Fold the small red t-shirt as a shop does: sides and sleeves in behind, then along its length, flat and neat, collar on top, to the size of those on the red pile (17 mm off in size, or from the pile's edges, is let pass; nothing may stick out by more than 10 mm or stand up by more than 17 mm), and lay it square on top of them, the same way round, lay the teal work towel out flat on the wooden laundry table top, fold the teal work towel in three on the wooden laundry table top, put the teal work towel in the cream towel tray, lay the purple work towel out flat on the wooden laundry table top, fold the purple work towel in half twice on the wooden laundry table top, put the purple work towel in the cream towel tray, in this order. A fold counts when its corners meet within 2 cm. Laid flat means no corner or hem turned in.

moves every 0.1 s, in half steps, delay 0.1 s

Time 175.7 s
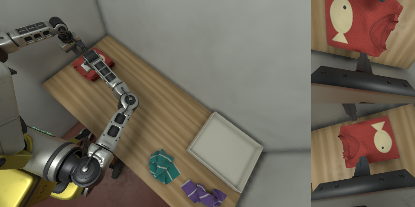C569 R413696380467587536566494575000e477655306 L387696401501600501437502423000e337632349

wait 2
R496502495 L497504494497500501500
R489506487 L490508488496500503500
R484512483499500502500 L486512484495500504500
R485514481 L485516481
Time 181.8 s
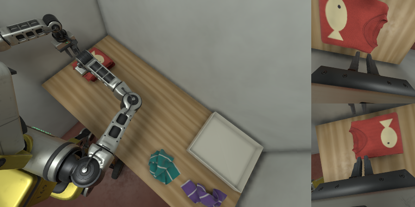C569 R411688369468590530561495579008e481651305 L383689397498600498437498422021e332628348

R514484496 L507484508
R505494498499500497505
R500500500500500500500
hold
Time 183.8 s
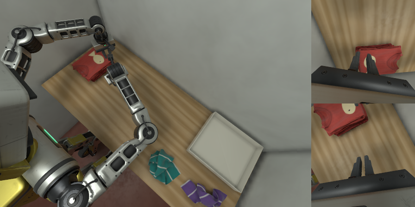C569 R455684354482591537582494556010e498649272 L438685392499600500414499449021e372626362

hold
hold
hold
R511498483498502499500 L498500504500498500500
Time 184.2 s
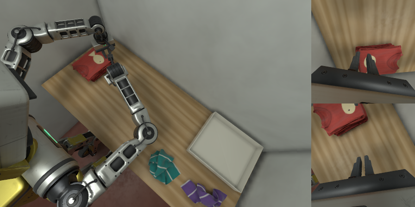C569 R455684354482591537582494556010e498648272 L437685393499600500414500449021e372626362

R522498466496504500504 L494500508500496500500
R530498457494506499500 L493500510500496500500
R532498451493506501500 L492502511500496500500
R537498447491506500500 L489502512500494500500
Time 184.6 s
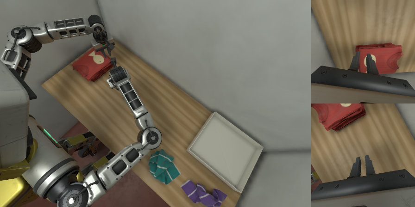C569 R460683347484593534584495554014e502648267 L436685394500600500415500447021e372626363

R541498443491506500500 L489502512500494500503
R542498436492508498500 L491502513500494500500
R547498432490510497500 L491502513500494500500
R549498429489510499500 L488504514500494500500
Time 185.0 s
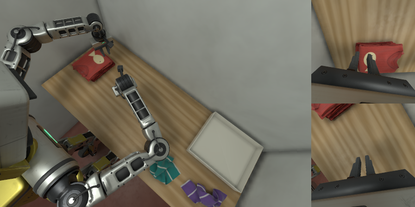C569 R469683334486595530587497549014e509648257 L434686397500600500418500443024e371627363

R552498426489510499503 L487504516499492502500
R555498421489512499500 L489504517499492502500
R557498417489512499500 L489506517500492500500
R558500415489512499500 L487506516500492500500
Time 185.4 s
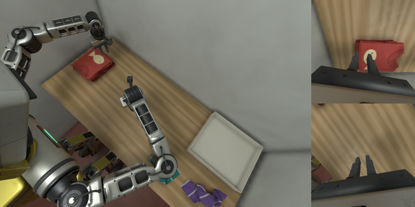C569 R480682317489597524591500541017e516647243 L432686400499600499421499439024e371628363

R561500414489514499500 L487506516500494500503
R562500413489514499500 L489506517500494500500
R562500413489514499504 L489506517500492500500
R563500411489516499500 L488506514500492500500
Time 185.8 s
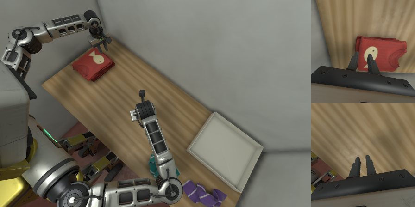C569 R494682298492598518595502532017e520646225 L429688404499600499425499434027e370629363

R565502410489516499506 L488508514499494502500
R564504412491516500500 L488510514499494502500
R563508414492516498500 L491510513500494500500
R561512414492516498500 L491510513500494500500
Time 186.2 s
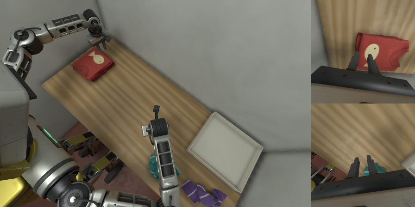C569 R506683281494599512598503521023e519644205 L427689407498600498428498431027e371630363

R560514416492516498503 L491512513499494502503
R559518418492518498500 L492514511499494502500
R557520422494516499500 L493514510500494500500
R555520425494516499500 L493514510500494500500
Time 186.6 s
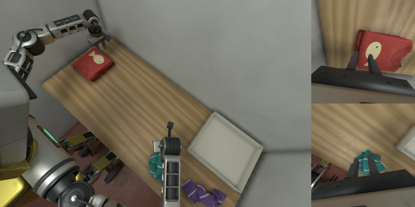C569 R521686260497600507600502507026e513642188 L425692410498600498431497427030e372632363

R554520427495516497503 L493514510499496502500
R551522432495514497500 L495514509499496502500
R548522435494514499500 L494512508
R544520442496514500500 L494512508500496500500
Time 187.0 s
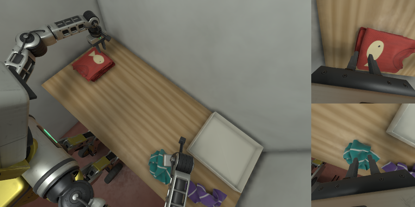C569 R531690247499600504600501497029e507639177 L423695412497600497434496425030e373633363

R540520444496512498500 L495512509
R538518450496512498500 L497512505499498502500
R533516454498512499503 L497510505499498502500
R529516461498510499500 L497510505
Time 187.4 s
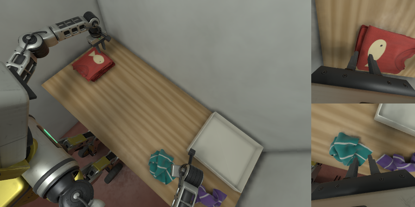C569 R541695233499600501599501486029e504637172 L422698413497600496435495424030e374635363

R525512466498508499500 L496508503500498500500
R515508481 L499504502
L499502502
R500500500
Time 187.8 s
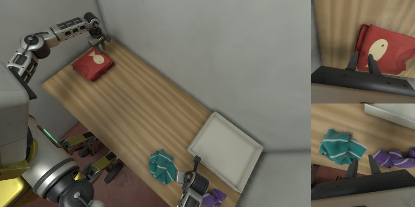C569 R545697228500600500598500482032e502636170 L422699414497600496436495423030e375636363

hold
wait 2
L501506498
L502514496
L505520496
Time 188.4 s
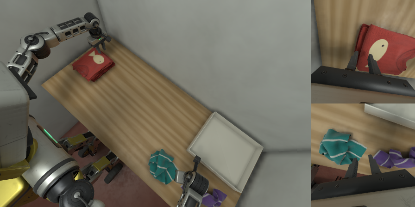C569 R545697228500600500598500482032e502636170 L422700414497600496436495423030e375636363

L505524496
L505526494
L505524496
L505520496
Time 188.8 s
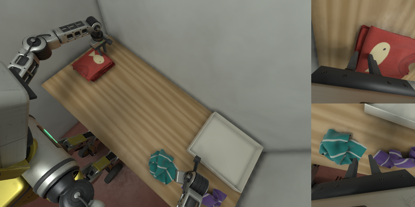C569 R545697228500600500598500482032e502636170 L423705413497600496436495423030e376639363

L504516497
L504510497
hold
hold
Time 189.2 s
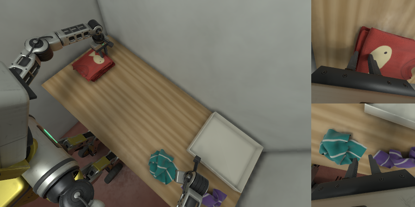C569 R545697228500600500598500482032e502636170 L423708412497600496436495423030e376640363

hold
L500502500
L500504500
L500506500
L500506500
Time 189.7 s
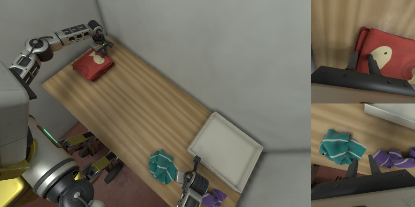C569 R545697228500600500598500482032e502636170 L423709412497600496436495423030e376641363

L500508500
L500508500
L500508500
L500508500
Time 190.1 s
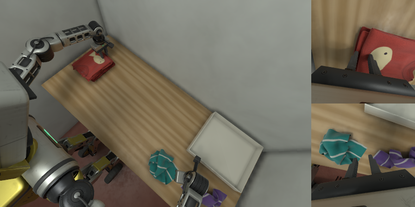C569 R545697228500600500598500482032e502636170 L423710412497600496436495423030e377641363

L500510500
L500500500
hold
hold
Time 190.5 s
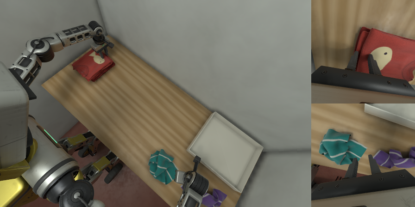C569 R545697228500600500598500482032e502636170 L424710412497600496436495423030e377641362

hold
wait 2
L496502498500500500497
L495502497
L495502497500498500496
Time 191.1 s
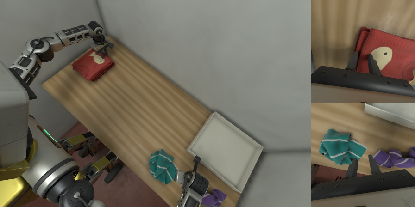C569 R545697228500600500598500482032e502636170 L423710412497600496436495423027e376641363

L496502495
L496502495500500500496
L496502495
L496502495500500500496
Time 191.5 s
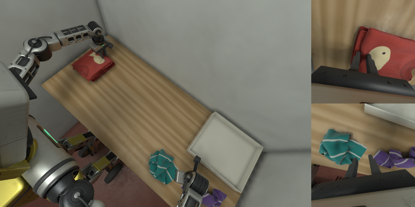C569 R545697228500600500598500482032e502636170 L423710411497600496437495423019e374641363

L494504495
L496504495500500500496
L495502497
L496502498500500500497
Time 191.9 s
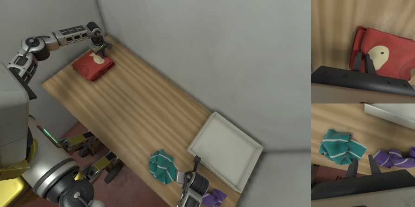C569 R545697228500600500598500482032e502636170 L422710410497600496436495423011e372640363

hold
hold
L498502499499500502497
hold
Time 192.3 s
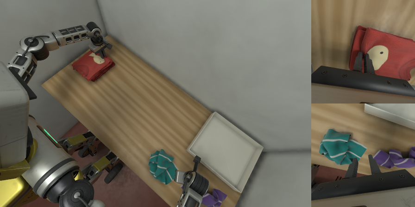C569 R545697228500600500598500482032e502636170 L422710410497600496437495423008e371640364

hold
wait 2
L498504499500500500506
hold
hold
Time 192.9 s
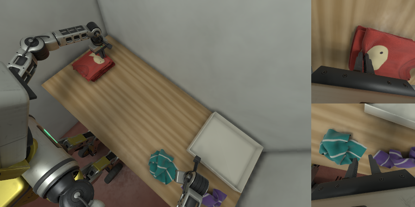C569 R545697228500600500598500482032e502636170 L421710410497600496437495423006e372640364

hold
L498500499
L499498502
L499498502
L502498501
L503498504
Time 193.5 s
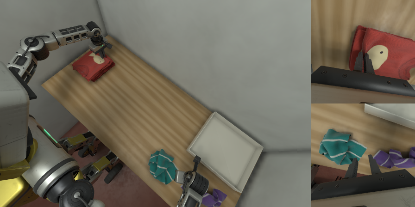C569 R545697228500600500598500482032e502636170 L421709410497600496437495423006e372640364

L503498506503500499500
L503500506
L505500507504500497500
L507502508
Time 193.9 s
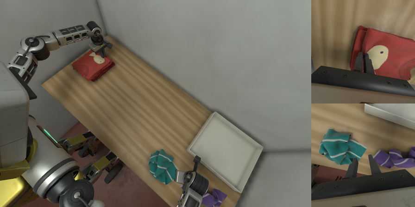C569 R545697228500600500598500482032e502636170 L422709411497600497437496423005e373640363

L506500510504500497500
L505500507504500497500
L503500506504500497500
hold
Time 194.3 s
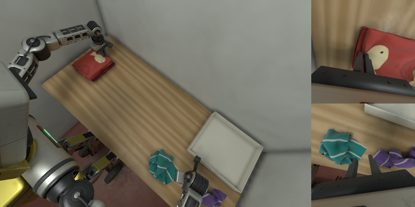C569 R545697228500600500598500482032e502636170 L423709412499600499436498423005e373640363

L501500503501500498500
hold
hold
L504502502500500500490
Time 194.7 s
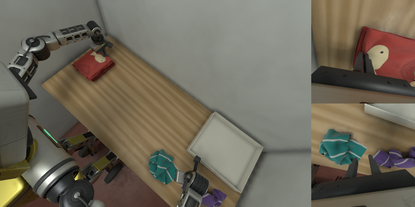C569 R545697228500600500598500482032e502636170 L423709413500600500436500423005e373640363

L503502504500500500507
L504502505
L504500505501500498510
L504500505505500496508
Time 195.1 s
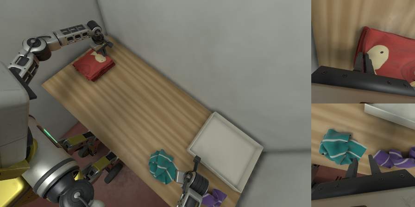C569 R545697228500600500598500482032e502636170 L424709413500600500436500423006e374641363

L504500505507500495506
L504500505506500497500
L505500507505500496510
L505502507505500496500
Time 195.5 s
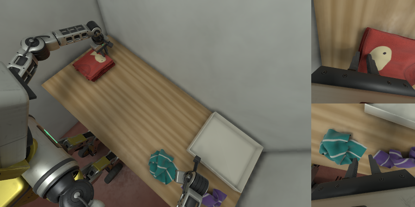C569 R545697228500600500598500482032e502636170 L425709414503600504436505423022e372640363

L504502505504500497500
L504500505
L504500505501500498500
L502494501
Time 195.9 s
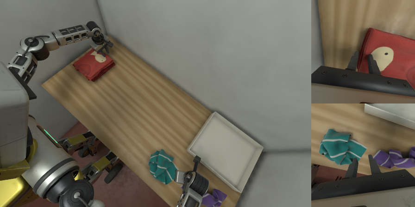C569 R545697228500600500598500482032e502636170 L426709416505600506436508423028e372640363

L498488499500500500503
L498480499
L498474499499500502497
L491470495496500503500
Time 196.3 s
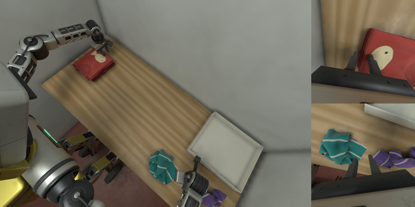C569 R545697228500600500598500482032e502636170 L426706416505600506436508423031e371639364

L483470493496500503495
L469468490496500503500
L456466486495500504496
L448464482493498505500
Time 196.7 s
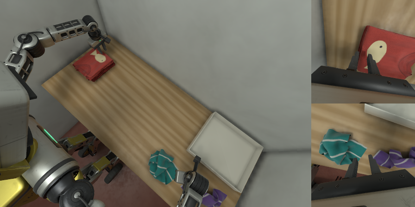C569 R545697228500600500598500482032e502636170 L422700414503600504436505423025e367635364

L449464480494498503496
L452468479495500504500
L454472480497500505497
L457474479499500506500
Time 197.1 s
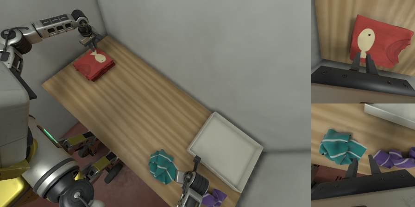C569 R545697228500600500598500482032e502636170 L411692410500600500437500423017e356631364

L457476479501500507496
L455476479503500508500
L458480478503500508500
L473488486
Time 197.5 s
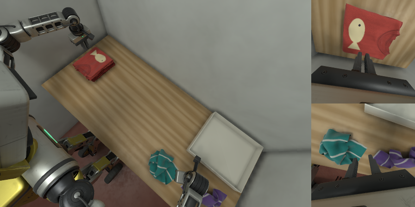C569 R545697228500600500598500482032e502636170 L403687406496600501437498423010e346629363

L491496495
L500500500499500502500
hold
L501502503500500500503
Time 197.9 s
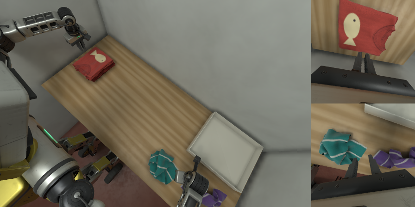C569 R545697228500600500598500482032e502636170 L398685404493600502437497423010e343628362

L507506513501500498500
L512512524504500497503
L516518533505500496500
L518524539505500494503e527502505
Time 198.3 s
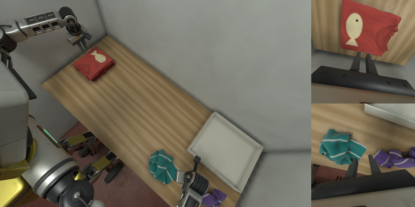C569 R545697228500600500598500482032e502636170 L399686406494600503437498422016e345629362

L519530542e534506504
L520534540505502496500
L517542532502502496500
L515544528499500497503
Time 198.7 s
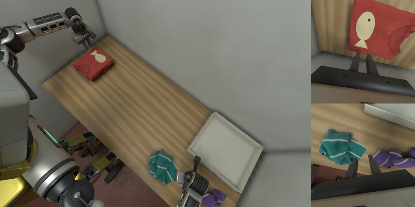C569 R545697228500600500598500482032e502636170 L403692414496600505437502423019e352631364

L513546523
L510546516498500499500
L506540510
L505532507498500499500
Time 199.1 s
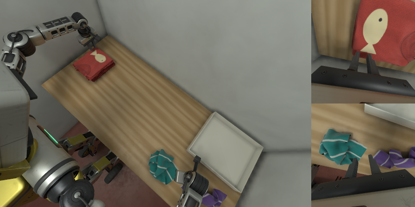C569 R545697228500600500598500482032e502636170 L406703420498600504436502423022e360636364

L503518504
hold
L500500500
hold
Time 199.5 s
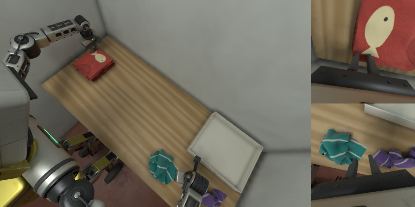C569 R545697228500600500598500482032e502636170 L407707421499600503436502423022e362639364

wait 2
L500502500
L500506500
L500508500
L500508500
L500508500
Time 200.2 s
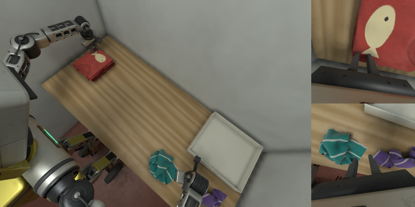C569 R545697228500600500598500482032e502636170 L407708421499600503436502423022e362639364

L500508500
L500508500
L500508500
hold
